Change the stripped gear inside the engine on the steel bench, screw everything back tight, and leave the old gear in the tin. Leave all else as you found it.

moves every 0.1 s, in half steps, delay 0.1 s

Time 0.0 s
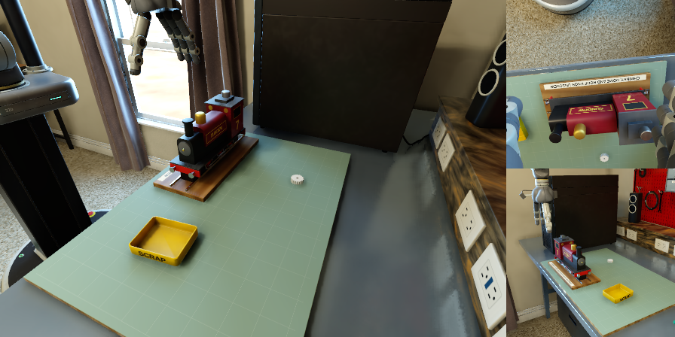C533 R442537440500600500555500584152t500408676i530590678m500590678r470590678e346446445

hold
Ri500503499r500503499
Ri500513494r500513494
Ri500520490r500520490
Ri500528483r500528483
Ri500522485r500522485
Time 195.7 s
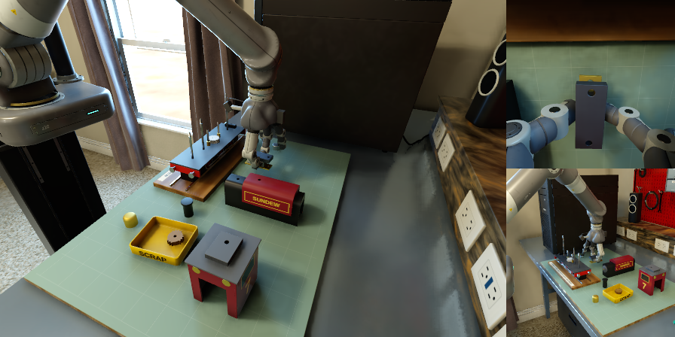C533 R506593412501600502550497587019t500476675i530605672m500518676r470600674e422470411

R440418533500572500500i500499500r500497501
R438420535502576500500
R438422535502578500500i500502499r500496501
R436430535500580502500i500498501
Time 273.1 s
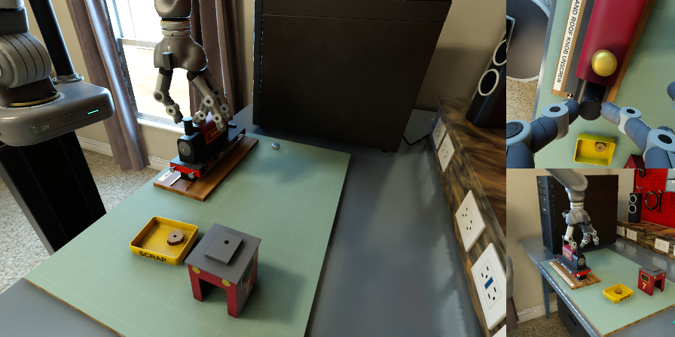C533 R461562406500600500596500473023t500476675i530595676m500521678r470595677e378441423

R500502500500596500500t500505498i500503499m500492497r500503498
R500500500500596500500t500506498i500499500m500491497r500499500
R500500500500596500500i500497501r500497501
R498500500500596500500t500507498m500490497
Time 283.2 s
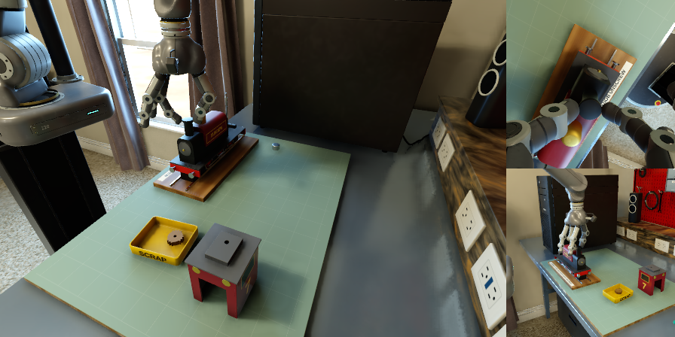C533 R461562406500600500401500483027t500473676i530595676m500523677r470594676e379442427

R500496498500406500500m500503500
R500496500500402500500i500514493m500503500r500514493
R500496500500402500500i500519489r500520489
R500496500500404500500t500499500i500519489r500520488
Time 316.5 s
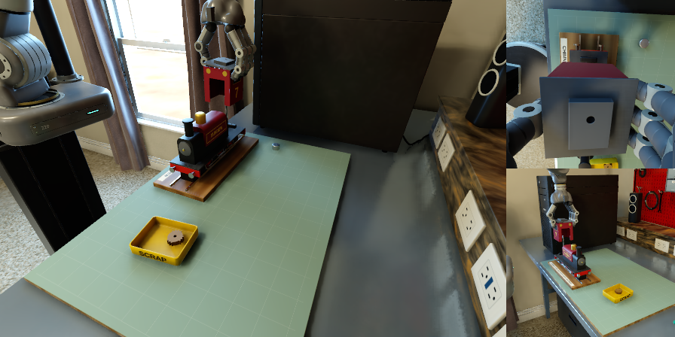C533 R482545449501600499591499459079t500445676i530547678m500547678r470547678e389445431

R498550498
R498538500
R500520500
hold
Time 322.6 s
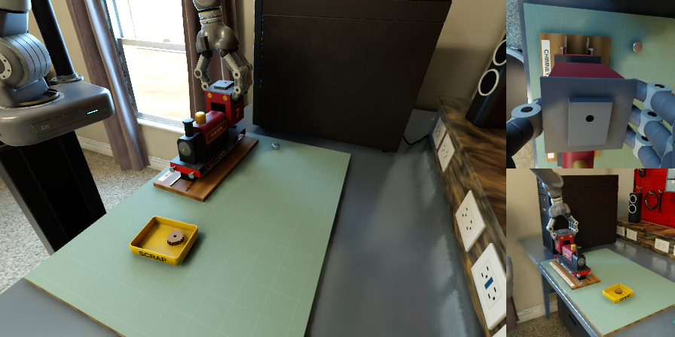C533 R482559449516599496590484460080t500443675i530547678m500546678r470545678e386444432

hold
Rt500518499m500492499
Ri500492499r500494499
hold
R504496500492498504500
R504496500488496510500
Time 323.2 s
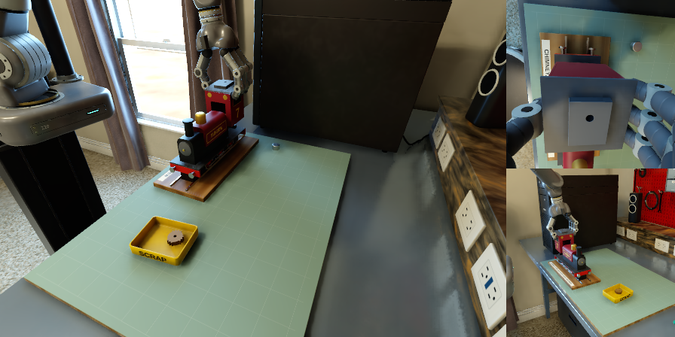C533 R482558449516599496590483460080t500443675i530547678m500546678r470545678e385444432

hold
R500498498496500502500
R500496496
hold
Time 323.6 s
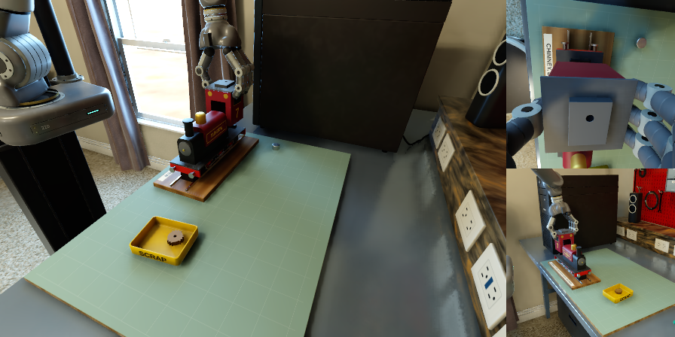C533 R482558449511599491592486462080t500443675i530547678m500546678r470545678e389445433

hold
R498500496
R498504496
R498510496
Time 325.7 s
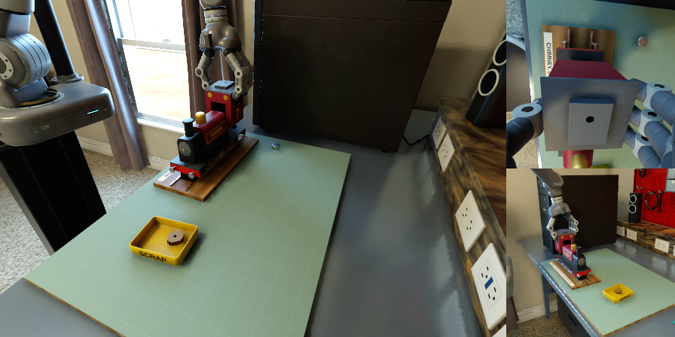C533 R482559449510599490592487462080t500443676i530547678m500546678r470545678e390445433

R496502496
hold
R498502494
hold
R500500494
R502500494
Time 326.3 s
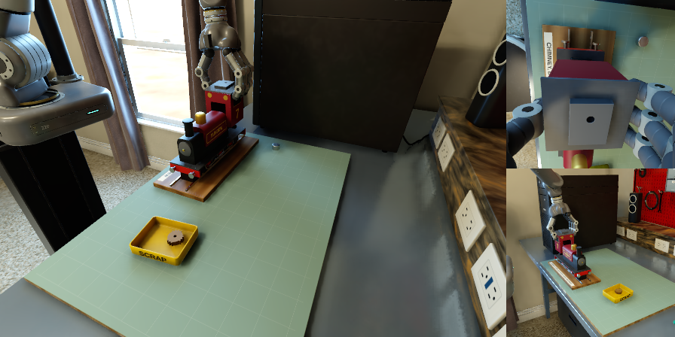C533 R482559449511599490592486462080t500444676i530547678m500546678r470546678e389445433

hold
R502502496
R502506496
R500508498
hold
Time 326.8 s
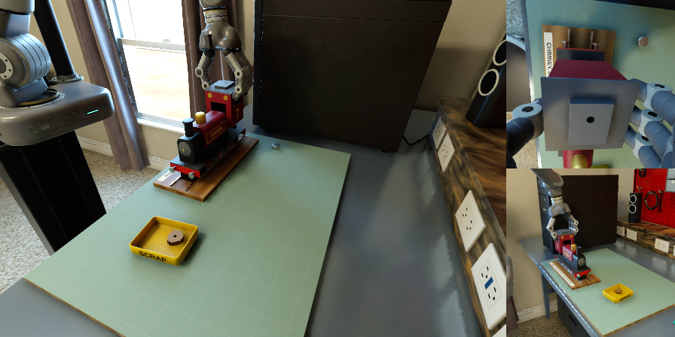C533 R482559449510599490592487462080t500443676i530547678m500546678r470546678e390445433

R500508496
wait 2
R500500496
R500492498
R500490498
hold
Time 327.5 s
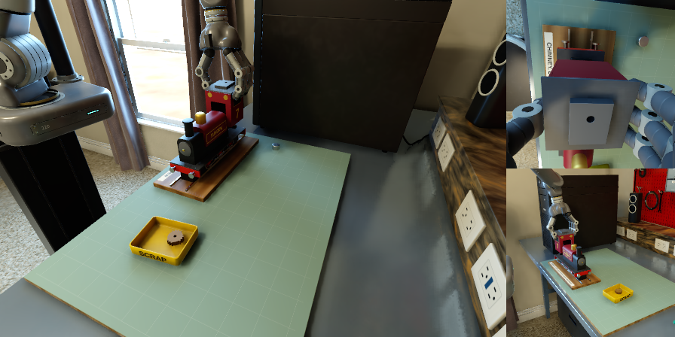C533 R482558449510599490592487462079t500444676i530547678m500546678r470546678e389445433

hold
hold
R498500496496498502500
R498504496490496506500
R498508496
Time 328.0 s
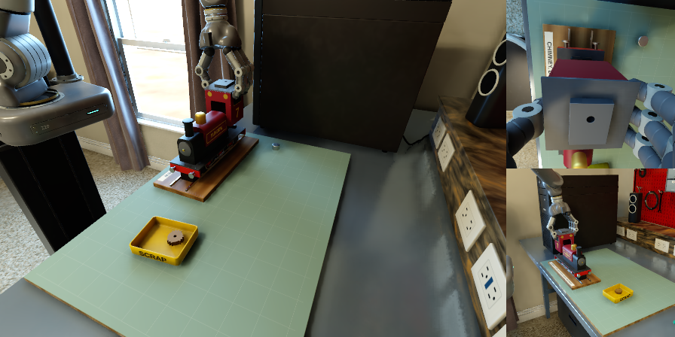C533 R482558449509599488592487463079t500444676i530547678m500546678r470546678e391446434

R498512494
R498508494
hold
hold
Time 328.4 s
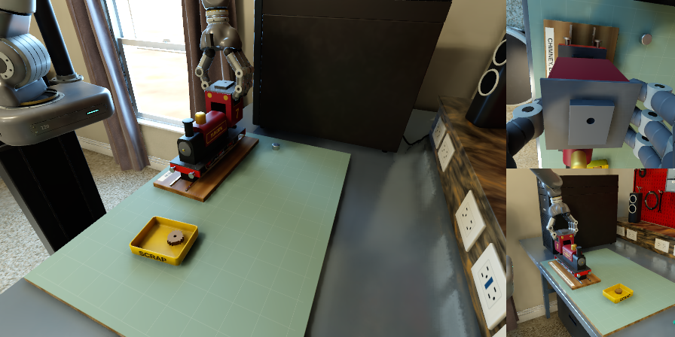C533 R482559449508599487593488464079t500444676i530547678m500546678r470546678e391446434

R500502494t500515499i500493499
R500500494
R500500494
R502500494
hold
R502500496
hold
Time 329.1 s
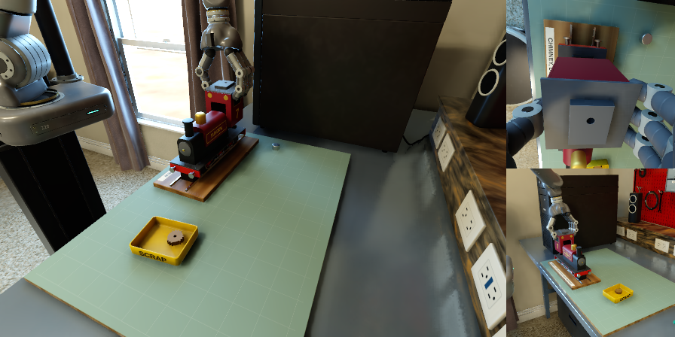C533 R482559449507599486593488464079t500444675i530547678m500546678r470546678e392446434

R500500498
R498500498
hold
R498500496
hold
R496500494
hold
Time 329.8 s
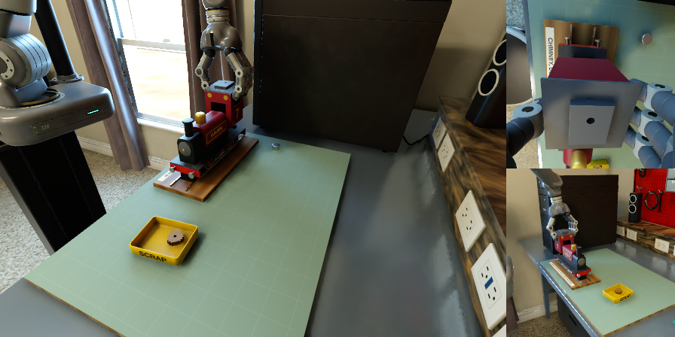C533 R481559449508599486593488464079t500444675i530547678m500546678r470546678e391446434

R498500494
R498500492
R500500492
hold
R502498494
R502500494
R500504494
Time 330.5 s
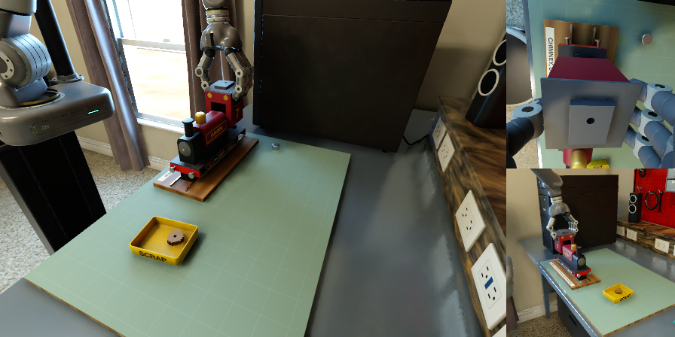C533 R482559449508599486593488464079t500444675i530547678m500546678r470546678e391446434

R498506496
hold
R500506496
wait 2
R500498496
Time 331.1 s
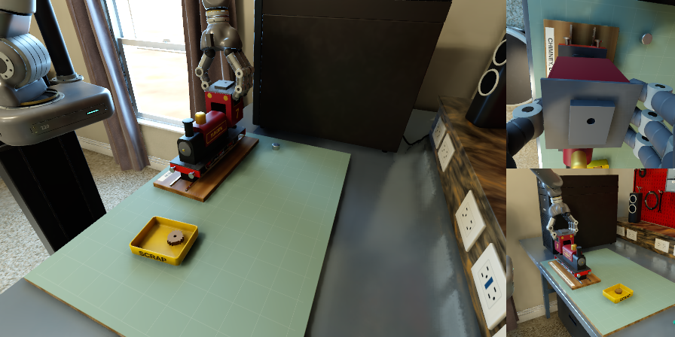C533 R482559449508599486593488464079t500444675i530547678m500546678r470546678e391446434

R500490496
R498490496
hold
hold
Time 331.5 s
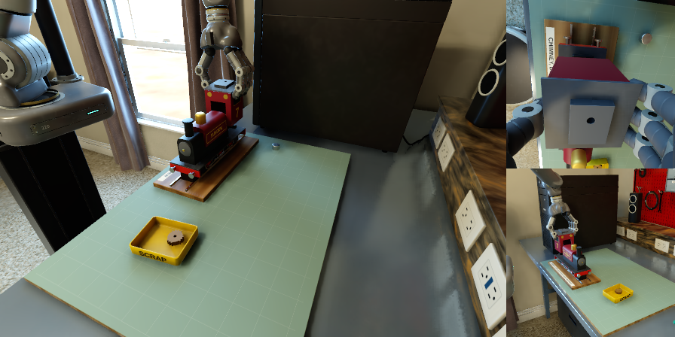C533 R481558449508599486593488464079t500444675i530547678m500546678r470546678e391446434

R500496494
R500494494
R500488496
R500480496
R498474496
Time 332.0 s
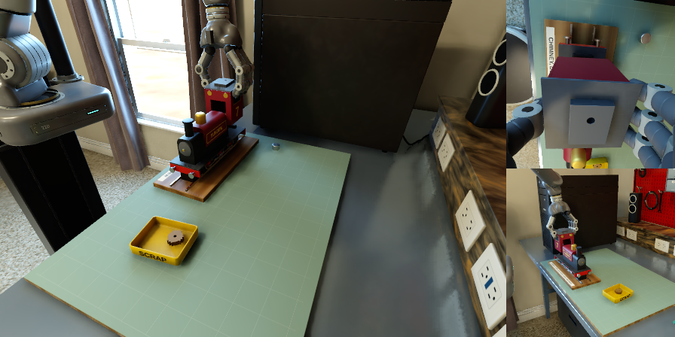C533 R481557449508599486593488464079t500444675i530547678m500546678r470546678e391446434

R500472496
R500462498
R500450500
R498444500
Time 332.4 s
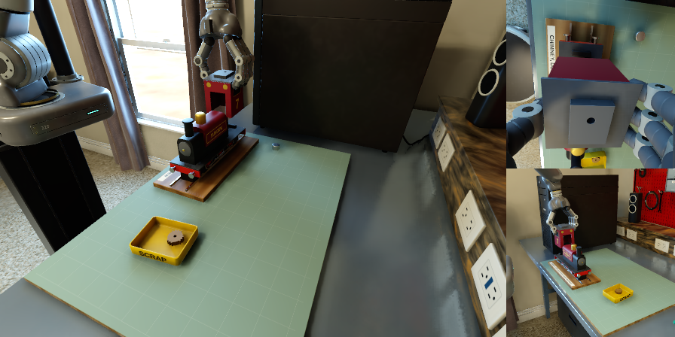C533 R482550448508599486593488464079t500444675i530547678m500546678r470546678e388445434

R500446500
R500446500
R502446498
R514452486
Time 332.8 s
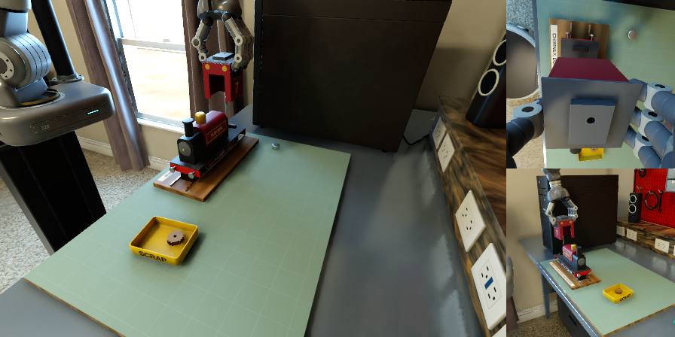C533 R481538448508599486593487464079t500444675i530547678m500546678r470546678e384443433

R532462470
R546492458500502502500
R551522451
R551540451
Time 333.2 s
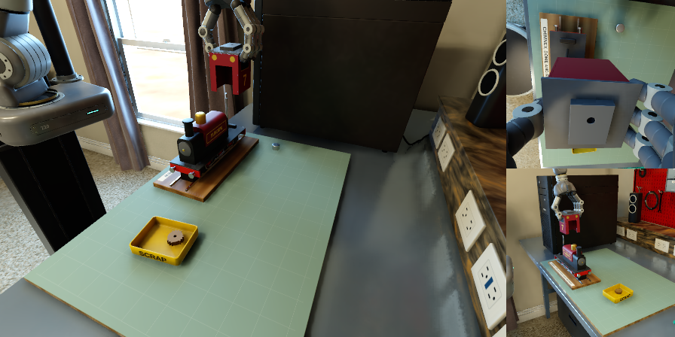C533 R489533441507599486592488464079t500444675i530547678m500546678r470546678e388444432

R548546455
R546550456
R544552458500502498500
R544552458
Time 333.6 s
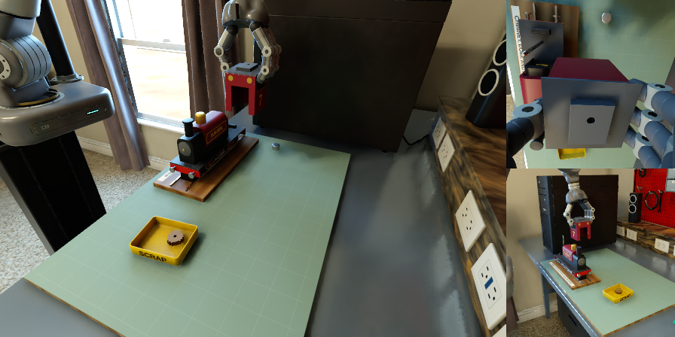C533 R500544431506599486592489463079t500444675i530547678m500546678r470546678e399450430

R544552458
R544552460
R544552458
R544552458
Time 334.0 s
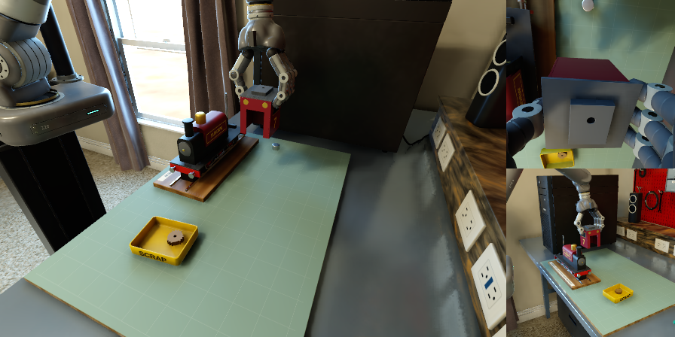C533 R509556421506599486592489463079t500444675i530547678m500546678r470546678e410456427

R544552458500502498500
R542554460
R538558464
R530562472
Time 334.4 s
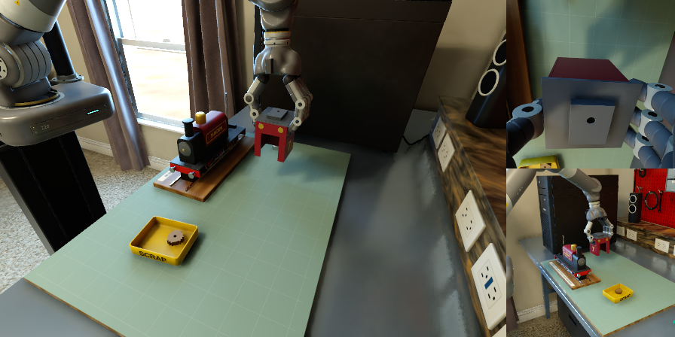C533 R519569412506599486592489462079t500444675i530547678m500546678r470546678e420466423

R520562482
R508548492
R500532498
R498522500
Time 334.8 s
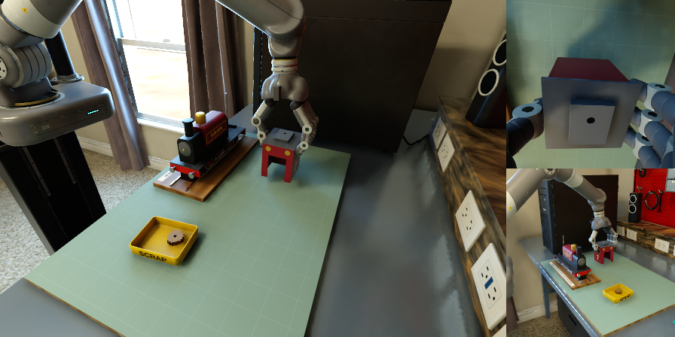C533 R523581408507599486592489462079t500444675i530547678m500546678r470546678e427473421

R500516500
R500508500
hold
R498498500
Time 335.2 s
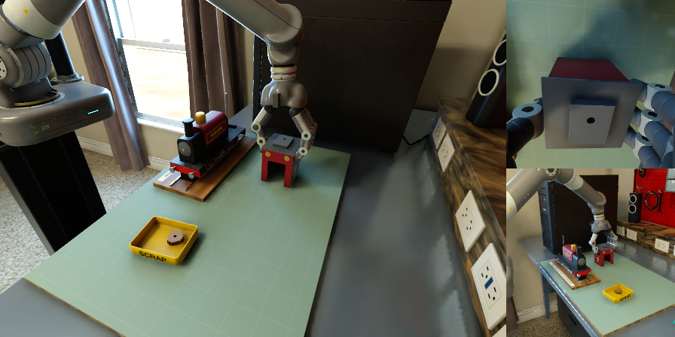C533 R523585408507599486592488462079t500444675i530547678m500546678r470546678e428475421

hold
R500500500t500511500i500495500m500494500r500495499
Rt500504500i500498500m500498500r500498500
Rt500499500i500501500m500501500r500501500
Rt500498500i500502500m500502500r500502500
Rt500497500i500503500m500503500r500503500
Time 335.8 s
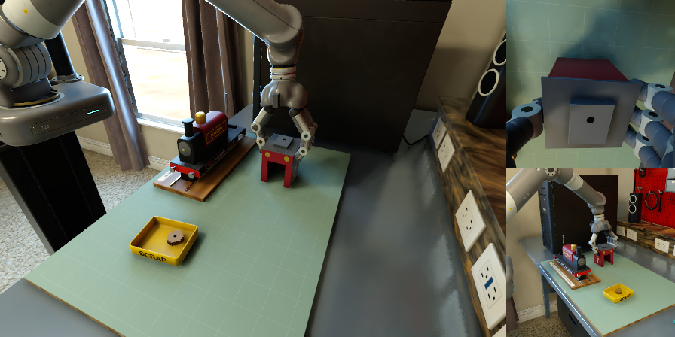C533 R523585408507599486592488462082t500442676i530548678m500547678r470547678e428475421

Rt500496500i500504500m500504500r500504500
Rt500489500i500514500m500515500r500517500
Rt500492500r500517499
Rt500496500i500510500r500511500
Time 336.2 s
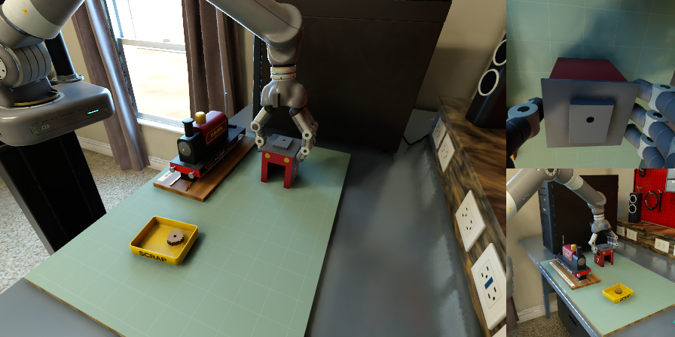C533 R523584408507599486592488462098t500436676i530557678m500557678r470557679e428475421

hold
Rt500501500r500499500
Rr500499500
R500498500
R500488498504500502500
R500476498508502504500
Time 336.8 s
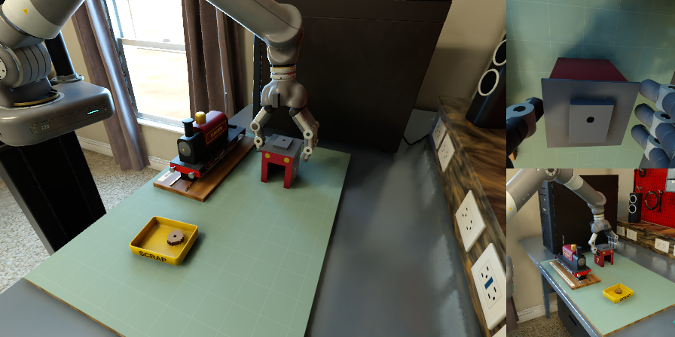C533 R523584408507599486592488462105t500435676i530563678m500563678r470564678e428474421

R498468494512502506500
R498464494514502508500
R498464496514502508500
R498468496512502506500
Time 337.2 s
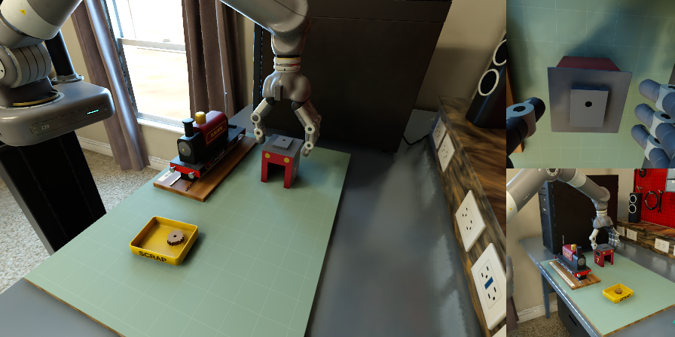C533 R522578408503600494592495460105t500434676i530563678m500563678r470564678e428475417

R500480498
R500494498
hold
hold
